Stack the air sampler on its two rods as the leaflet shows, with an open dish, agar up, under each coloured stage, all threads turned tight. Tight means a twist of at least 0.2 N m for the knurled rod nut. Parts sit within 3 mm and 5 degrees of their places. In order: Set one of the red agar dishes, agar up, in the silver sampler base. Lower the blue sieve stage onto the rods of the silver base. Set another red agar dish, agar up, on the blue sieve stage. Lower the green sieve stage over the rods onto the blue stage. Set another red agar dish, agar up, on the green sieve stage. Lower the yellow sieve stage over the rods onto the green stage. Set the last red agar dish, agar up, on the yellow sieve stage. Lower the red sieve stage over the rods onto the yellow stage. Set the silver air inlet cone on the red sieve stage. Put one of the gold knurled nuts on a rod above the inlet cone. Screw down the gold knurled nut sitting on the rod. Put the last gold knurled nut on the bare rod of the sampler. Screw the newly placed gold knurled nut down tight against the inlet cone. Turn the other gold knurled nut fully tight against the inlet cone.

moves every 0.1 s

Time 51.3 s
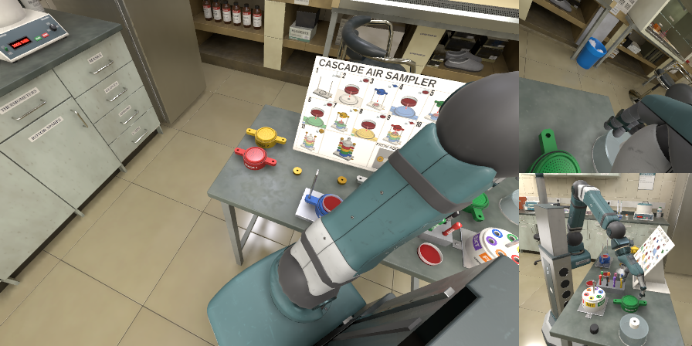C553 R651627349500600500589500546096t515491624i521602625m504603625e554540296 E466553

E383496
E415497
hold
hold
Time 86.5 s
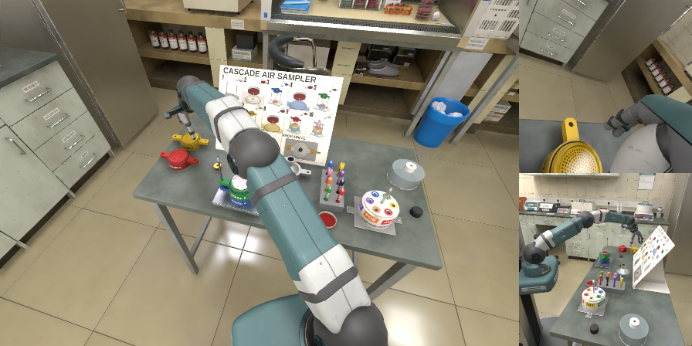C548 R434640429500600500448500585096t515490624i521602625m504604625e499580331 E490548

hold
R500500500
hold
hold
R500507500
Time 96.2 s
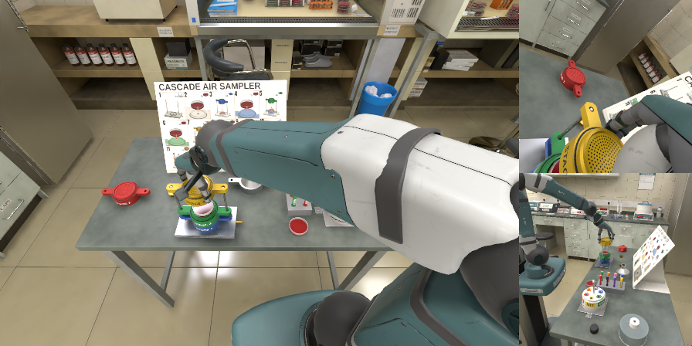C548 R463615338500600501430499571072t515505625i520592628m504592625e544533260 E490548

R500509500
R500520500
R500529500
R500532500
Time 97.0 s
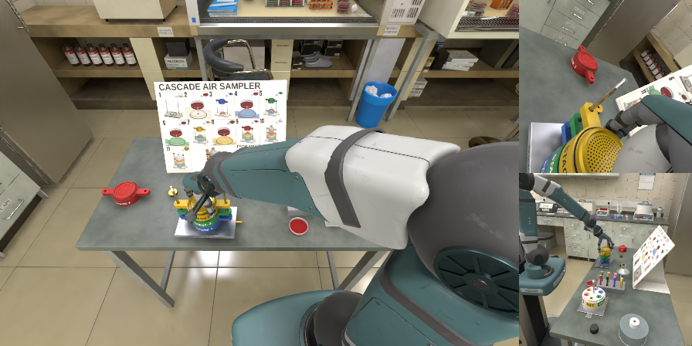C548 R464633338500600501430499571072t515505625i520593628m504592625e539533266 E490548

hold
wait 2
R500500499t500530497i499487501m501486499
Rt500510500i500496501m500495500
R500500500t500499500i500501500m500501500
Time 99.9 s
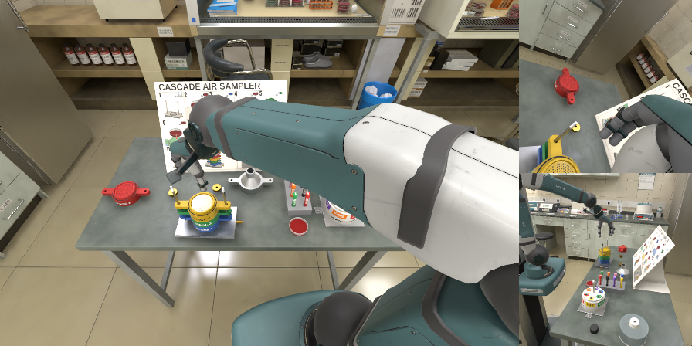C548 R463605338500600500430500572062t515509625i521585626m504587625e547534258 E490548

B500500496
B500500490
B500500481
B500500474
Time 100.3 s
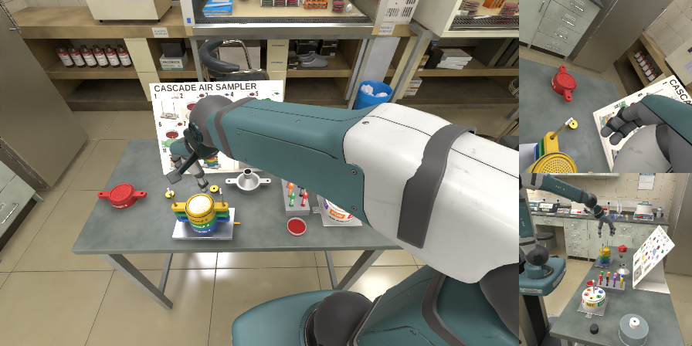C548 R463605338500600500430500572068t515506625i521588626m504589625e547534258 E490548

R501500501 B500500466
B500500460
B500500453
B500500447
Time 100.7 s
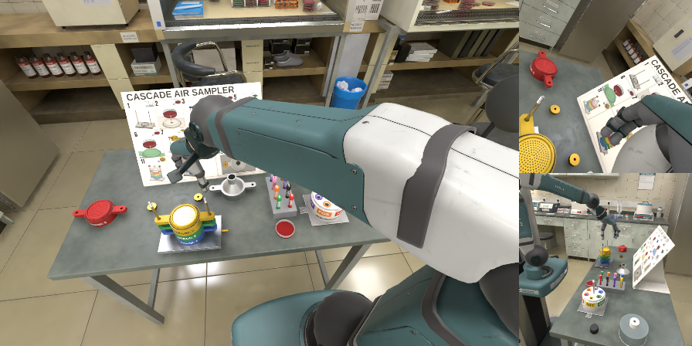C548 R464605339500600500430500572068t515506625i521588626m504589625e546534258 E490548

B500500440
B500500435
B500500430
B500500426
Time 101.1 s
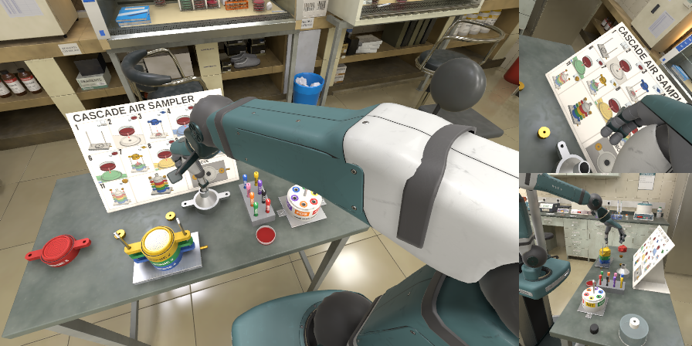C548 R464605339500600500430500572068t515506625i521588626m504589625e546534258 E490548

B500500422
B500500418
R501500501 B500500416
B500500414
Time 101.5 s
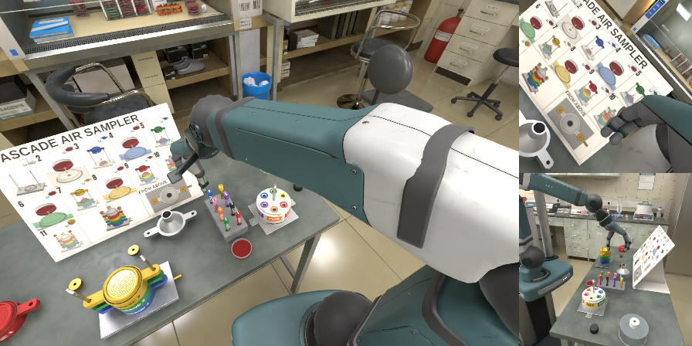C548 R464605339500600500430500572068t515506625i521588626m504589625e546534258 E490548

B500500412
B501500411
B501500412
B500500413
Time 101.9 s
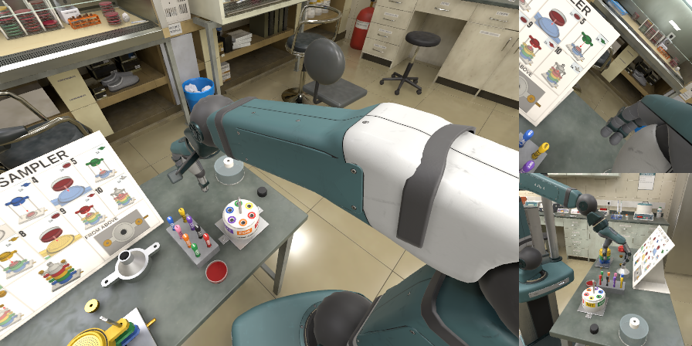C548 R464605339500600500430500572068t515506625i521588626m504589625e546534258 E490548

B500500414
B500500416
B500500418
B500500422
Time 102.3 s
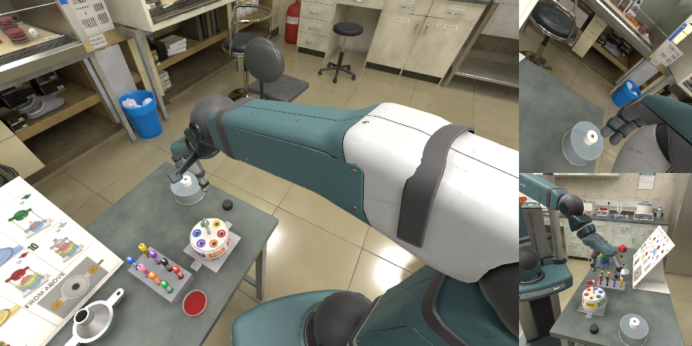C548 R464605339500600500430500572068t515506625i521588626m504589625e546534258 E490548

B500500426
R500500500 B500500431
B500500436
B500500442
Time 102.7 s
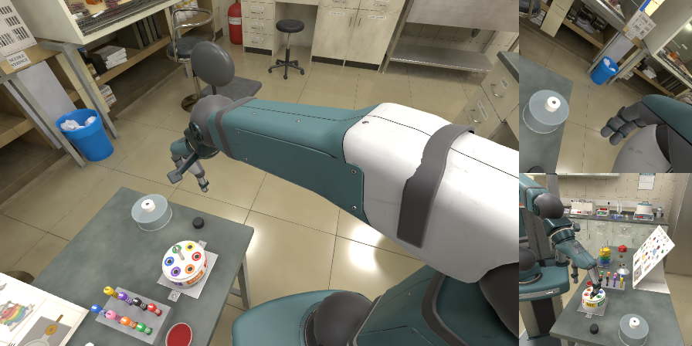C548 R464605339500600500430500572068t515506625i521588626m504589625e546534258 E490548

B500500447
B500500454
B500500460
R500500500 B500500468
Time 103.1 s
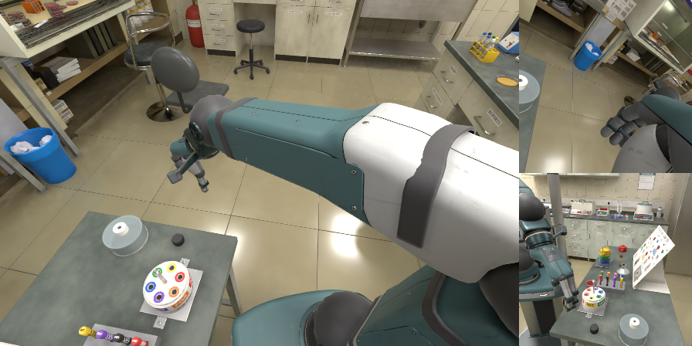C548 R464605339500600500430500572068t515506625i521588626m504589625e546534258 E490548

B500500475
B500500483
R500500499 B500500490
B499500496
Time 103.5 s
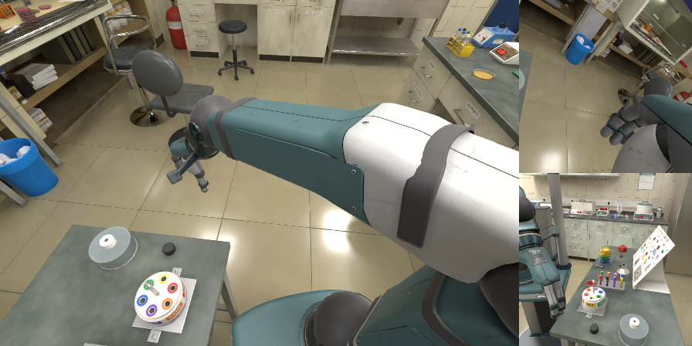C548 R464605339500600500430500572068t515506625i521588626m504589625e546534258 E490548

B496500498
B490500497
R500499500 B483500495
B476500492
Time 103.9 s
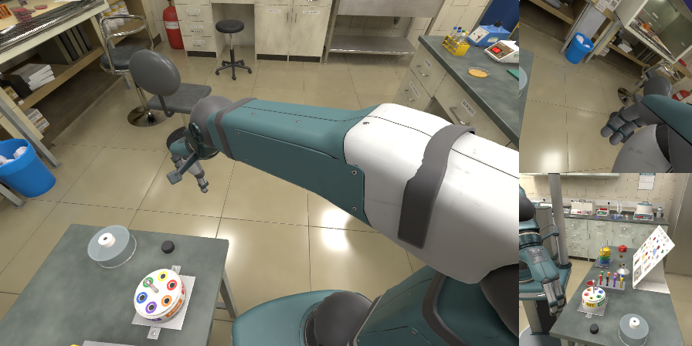C548 R464605338500600500430500572068t515506625i521588626m504589625e547534258 E490548

B470501490
B464501488
B459501487
B454501486
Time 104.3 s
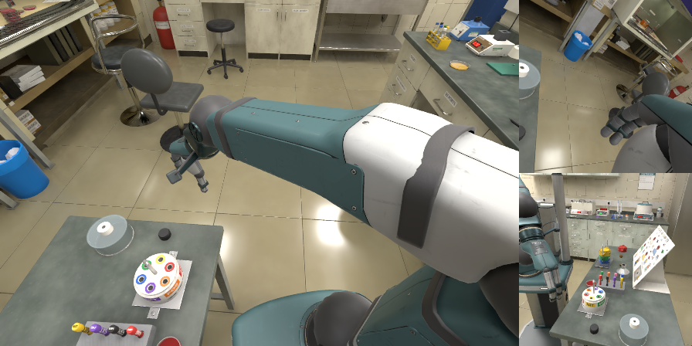C548 R463605338500600500430500572068t515506625i521588626m504589625e546534258 E490548

B449501484
B444501482
B440501480
B436501478
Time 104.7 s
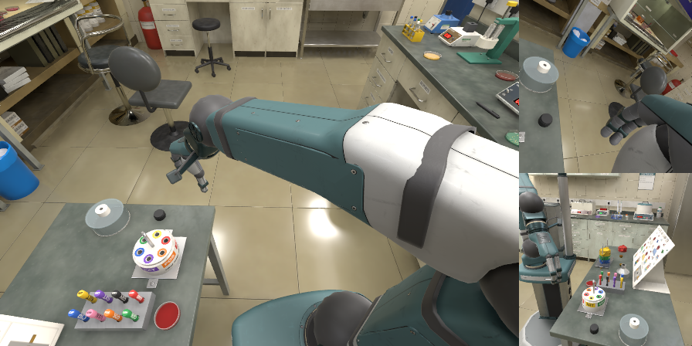C548 R463605338500600500430500572068t515506625i521588626m504589625e546534258 E490548

B433502477
B430502475
B428502476
B425502476
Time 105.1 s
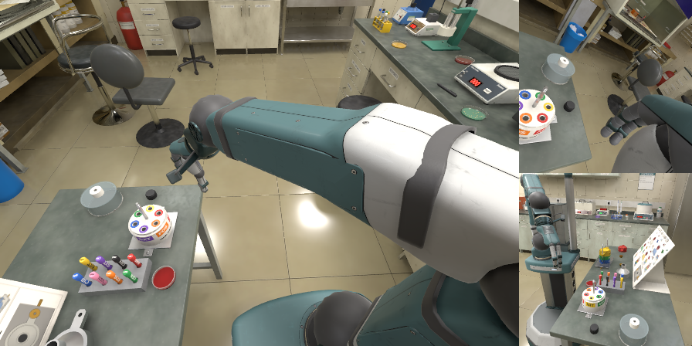C548 R463605338500600500430500572068t515506625i521588626m504589625e546534258 E490548

B424502475
B422502474
B423502474
B423502474
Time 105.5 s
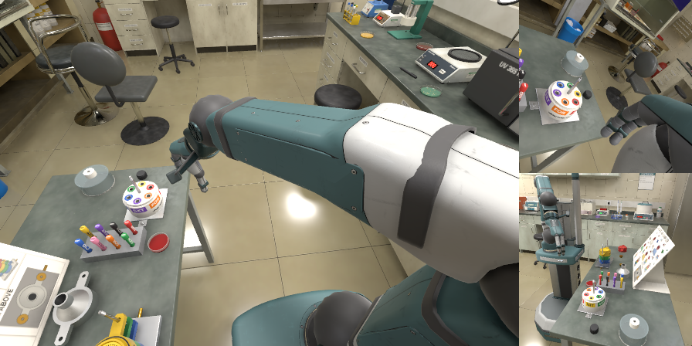C548 R463605339500600500430500572068t515506625i521588626m504589625e546534258 E490548

B424502474
B425502474
B426502475
B428502476
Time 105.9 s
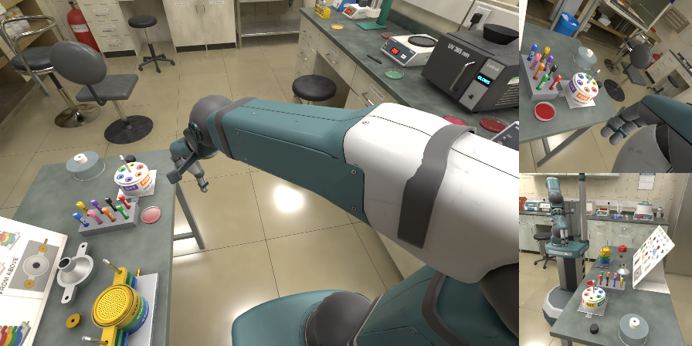C548 R463605339500600500430500572068t515506625i521588626m504589625e546534258 E490548

B431502477
B435501478
B438501480
B442501480
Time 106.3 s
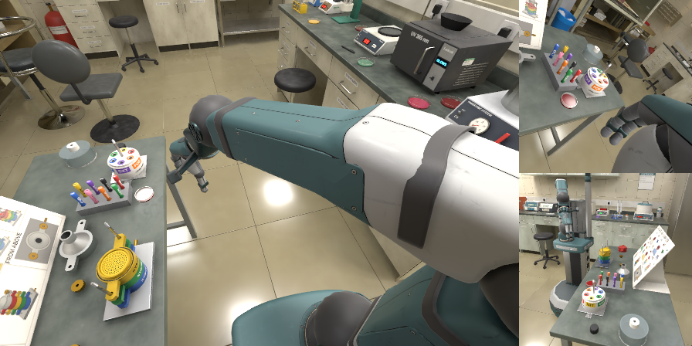C548 R463605339500600500430500572068t515506625i521588626m504589625e547534255 E490548

B446501481
B451501483
B457501485
B462501487
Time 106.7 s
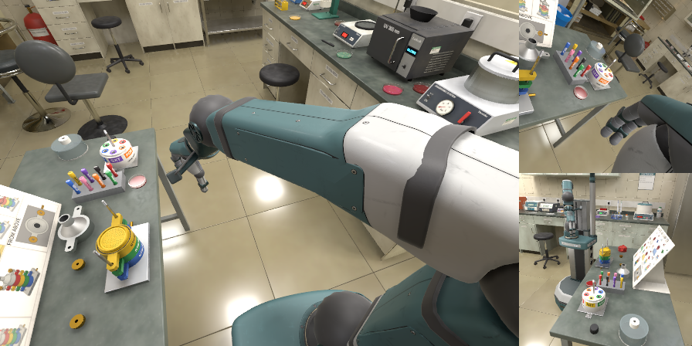C548 R463605339500600500430500572068t515506625i521588626m504589625e546534259 E490548

B468501490
B474500492
B480500494
B485500495
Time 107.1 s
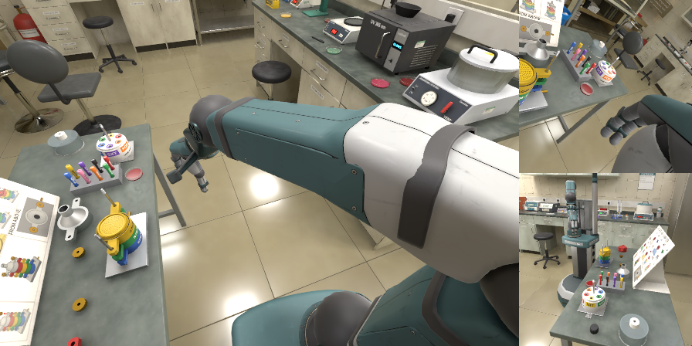C548 R463605339500600500430500572068t515506625i521588626m504589625e546534258 E490548

B492500496
hold
hold
hold
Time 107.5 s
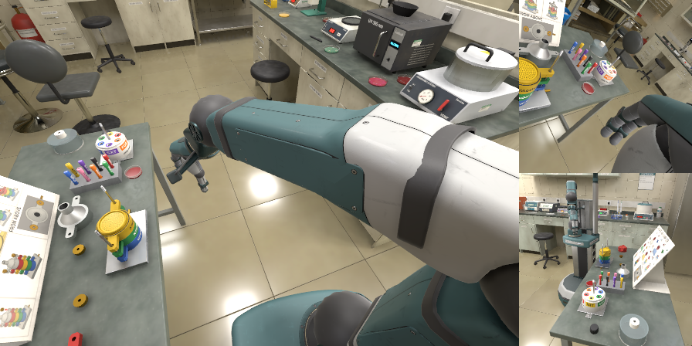C548 R464605338500600500430500572068t515506625i521588626m504589625e547534258 E490548

hold
hold
hold
hold
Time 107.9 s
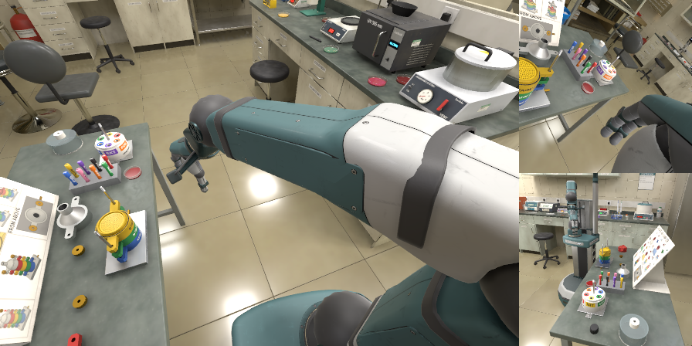C548 R463605339500600500430500572068t515506625i521588626m504589625e546534258 E490548

R492505506
R482510514500499500500
R471516523
R464520528500498500500
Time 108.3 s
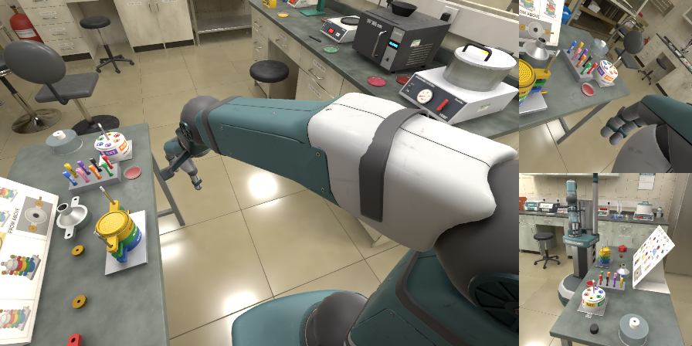C548 R457608344500600500430500571068t515506625i521588626m504589625e540533265 E490548

R460522530
R458523531
R457523531501499501500
R457523530501498501500
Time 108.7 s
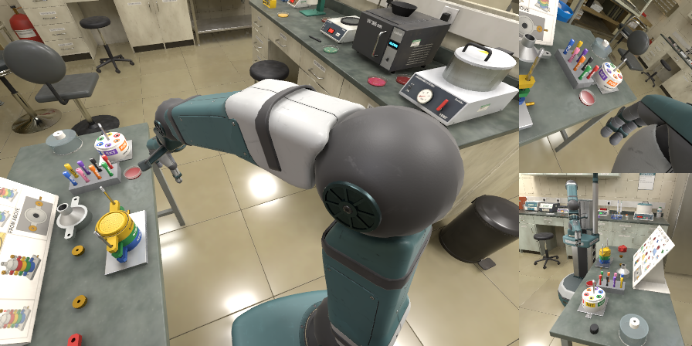C548 R440618356500600499428501570068t515506625i521588626m504589625e523536281 E490548

R457523530
R457523530501498501500
R456523529
R456523529500499501500
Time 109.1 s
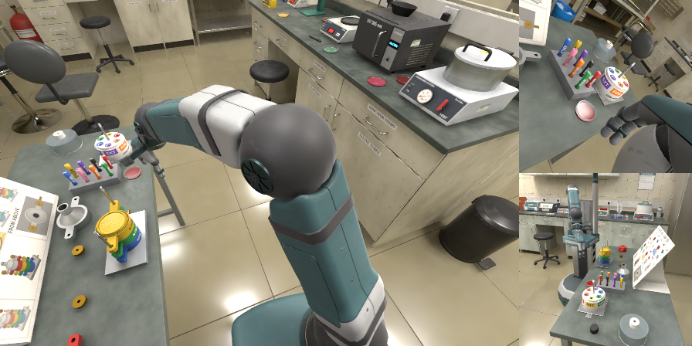C548 R422627369500600500426500568068t515506625i521588626m504589625e507545295 E490548

R455523528500499500500
R455522528501498501500
R455522527501498501500
R457522526
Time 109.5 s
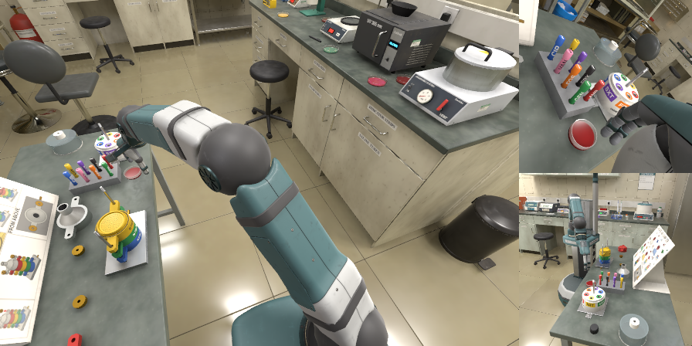C548 R404637380501600500425501566068t515506625i521588626m504589625e492561308 E490548

R463519522
R471515517501499501500
R482512511
R490512506
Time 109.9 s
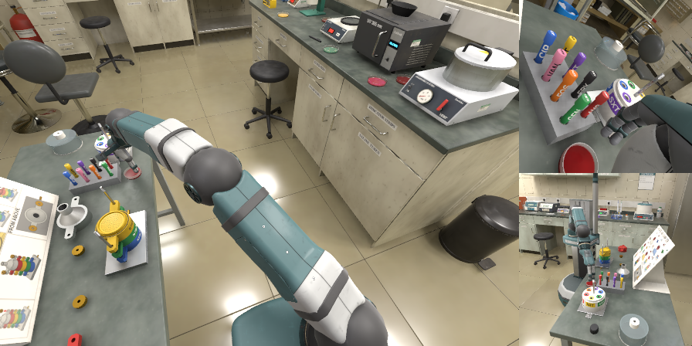C548 R392644388500600500424500565068t515506625i521588626m504589625e482578315 E490548

R496508502
hold
R500500500
hold
R500501500
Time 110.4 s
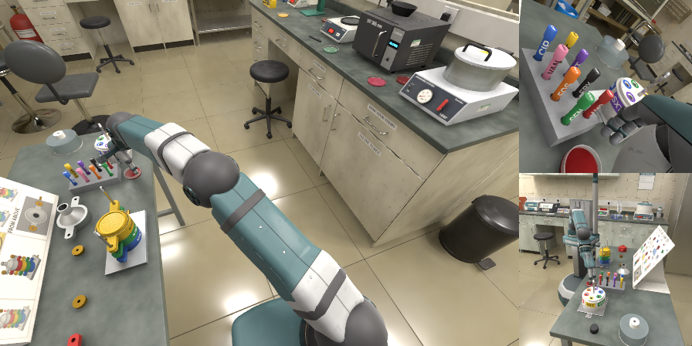C548 R390646388500600500424500565068t515506625i521588626m504589625e481580315 E490548

R499508500
R498516500
R498519500
R499517499
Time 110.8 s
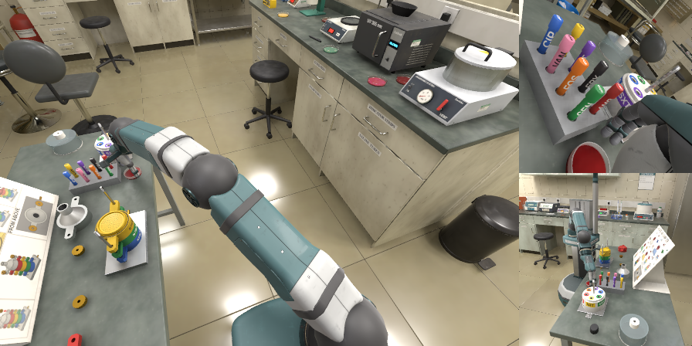C548 R390651388500600500424500565068t515506625i521588626m504589625e481582316 E490548

R501511499
hold
hold
hold
Rt500503500i500496500m500495500
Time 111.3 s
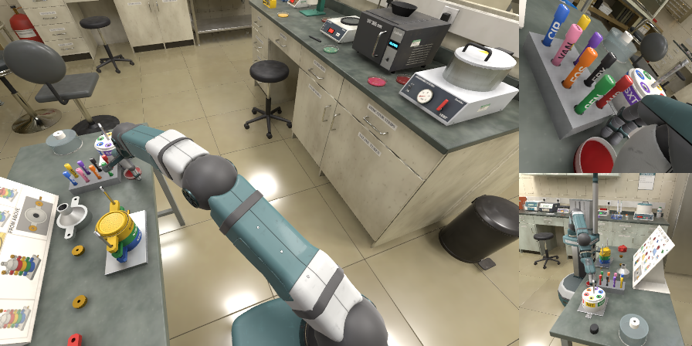C548 R390654388500600500424500565068t515506625i521588626m504589625e480583316 E490548

hold
Ri500496500m500495500
Rt500503500i500495500m500495500
Rm500495500
